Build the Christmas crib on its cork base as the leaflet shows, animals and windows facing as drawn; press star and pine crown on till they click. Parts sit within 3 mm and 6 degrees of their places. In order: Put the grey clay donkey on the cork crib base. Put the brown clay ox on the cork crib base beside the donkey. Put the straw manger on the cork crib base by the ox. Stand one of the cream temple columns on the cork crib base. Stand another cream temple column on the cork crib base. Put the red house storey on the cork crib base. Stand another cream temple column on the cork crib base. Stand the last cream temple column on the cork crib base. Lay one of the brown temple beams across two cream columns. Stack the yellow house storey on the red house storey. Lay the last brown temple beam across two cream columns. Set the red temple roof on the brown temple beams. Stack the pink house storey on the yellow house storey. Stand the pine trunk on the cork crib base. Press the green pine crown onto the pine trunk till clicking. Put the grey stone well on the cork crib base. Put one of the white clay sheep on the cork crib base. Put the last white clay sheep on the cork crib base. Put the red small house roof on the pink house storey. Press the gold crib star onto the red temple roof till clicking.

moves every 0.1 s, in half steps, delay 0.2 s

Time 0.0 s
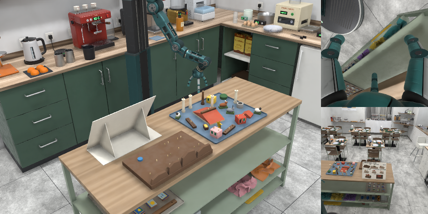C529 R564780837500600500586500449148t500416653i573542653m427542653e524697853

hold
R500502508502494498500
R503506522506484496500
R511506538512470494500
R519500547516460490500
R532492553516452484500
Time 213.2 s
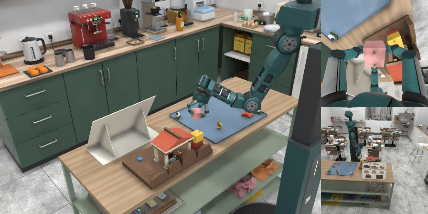C529 R543722632485598511469505405052t500465652i530517652m471517652e607691605

R479522455496452490500i492490496m505494498
R479528475498466498500i492490496m505494498
R488532488498482500500i492490496m505494498
R496522496i493490497m505494498
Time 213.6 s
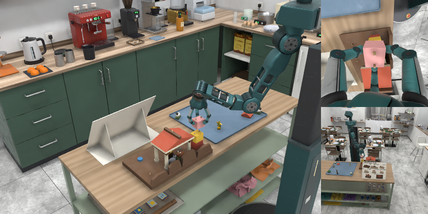C529 R542726618502600502508501400052t500465652i530517652m471517652e605691602

Ri493490497m505494498
Ri493490497m505494498
Ri493490497m505494498
Ri493490497m505494498
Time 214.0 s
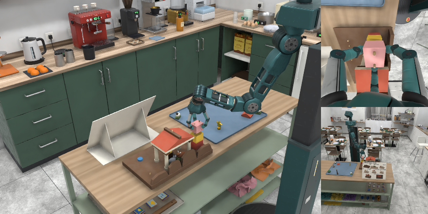C529 R540731616502600501516501401052t500465652i530517652m471517652e606691601

R500502500500500502500i493490497m505494498
R502506502500500504500i493490497m505494498
R502510502500500504500i493490497m504494498
R502510500i493490497m504494498
R500510500i493490497m504494498
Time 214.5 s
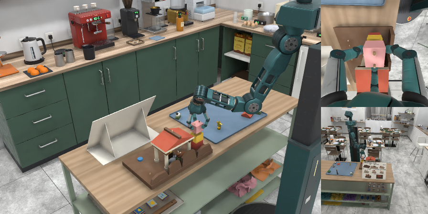C529 R540731617500600501516501401052t500465652i530517652m471517652e607691601

R500510500i493490497m504494498
R500510500i493490497m504494498
R500510500i493490497m504494498
R500508500i493490497m504494498
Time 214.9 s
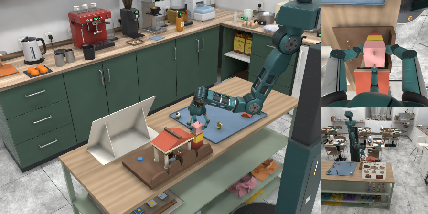C529 R540734617499600501516501401052t500465652i530517652m471517652e608692601

R500506500i493490497m504494498
Ri493490497m504494498
Ri493490497m504494498
Ri493490497m504494498
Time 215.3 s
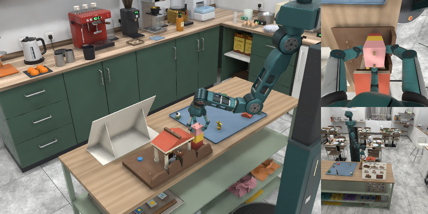C529 R540735617499600501516501401052t500465652i530517652m471517651e608692601

Ri493490497m504494498
R500502500t500507498i494493498m503495499
Rt500502500i498497500m501498500
Rt500499500i501500500m499500500
Rt500499500i501501500m499501500
R500502500500502500500t500498500i502501500m498501500
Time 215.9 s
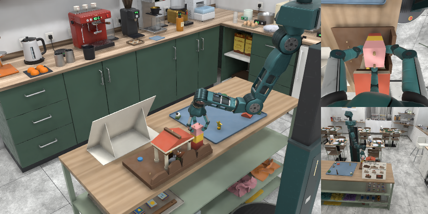C529 R540735617499600501516501401053t500465652i530517652m471517652e608692601

Rt500498500i502501500m498501500
Rt500495500i504502500m496503500
Ri504502500m495503500
hold
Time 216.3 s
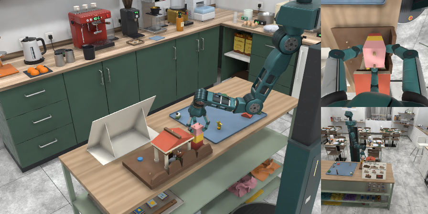C529 R540736617499600501515501401058t500462652i532519652m469518652e608692601

Ri502501500
R500496500
R500482500m499501500
R498464502
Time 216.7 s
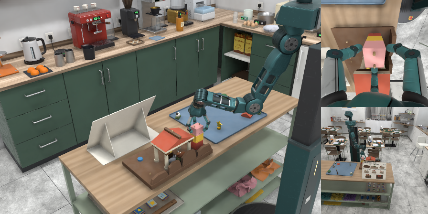C529 R540735616499600501515501401066t500458652i536521652m464521652e608692601

R496444506
R494428512
R489414524
R481406539502502500500
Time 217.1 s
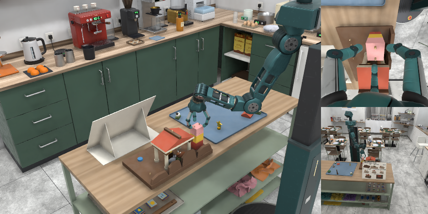C529 R540727617499600501515501401067t500458652i536521652m464521652e606691601

R476406553
R474410561502502502500t500502500i498499500m502499500
R474416571502502502500i497499500
R474422577502504502500t500506499i493496499m507496499
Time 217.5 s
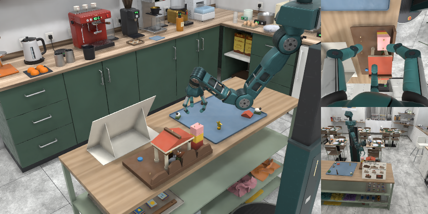C529 R536707626499600502514502401067t500458652i536521652m464521652e596686604

R476430585t500504500i497498500m503498500
R481436589502504500500t500504501i497498501m503498501
R485442594502504500500t500503501i497498501m502499501
R489446598502504502500t500504501m503498501
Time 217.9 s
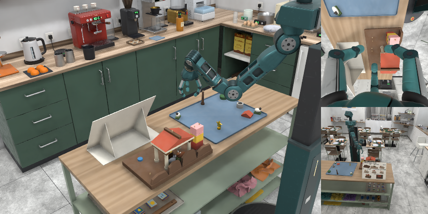C529 R531692643498600503512503401057t500463652i531518652m468518651e585678612

R493450600504504502500t500506500i495497500m504498500
R497456602504504502500t500506500i495497500m504498500
R503460604504504502500t500505500m504498500
R507464606t500506500i495497500m504498500
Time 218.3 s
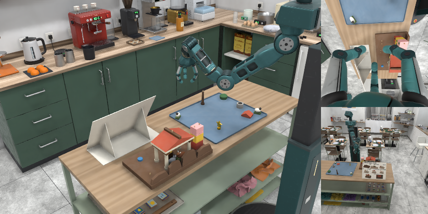C529 R529680663497600504509505401048t500469653i528516653m471517652e579669624

R513466608504504500500t500505500i495497500m504498500
R517470608504504500500t500505500i495497500m504498500
R523474605504504502500m504498500
R527476605504504502500m504498500
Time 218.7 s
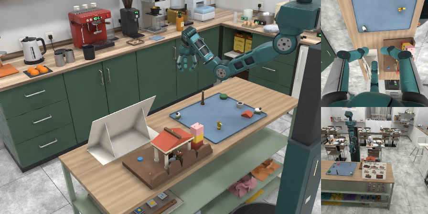C529 R531673686498600506506506400036t500475653i522513653m475514652e577660637

R533478605504504500500t500503499i497498499m503498499
R537480603504504500500t500500499i500500499m502499500
R543484601i501500500
R547486601504504500500
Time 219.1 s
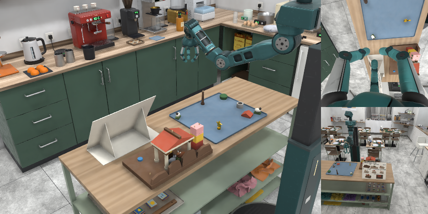C529 R537668708498600508504508400028t500479652i519511652m479512652e580652650

R553486600504504500500
R555488596504504500500
R559490592504504500500
R559492586
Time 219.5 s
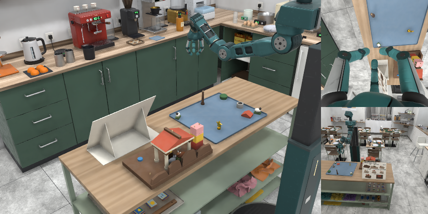C529 R547666729499600510501510400029t500478652i520511652m480512652e585644662

R554494574504502498500
R548496561
R537498545502502500500
R527498531502502500500
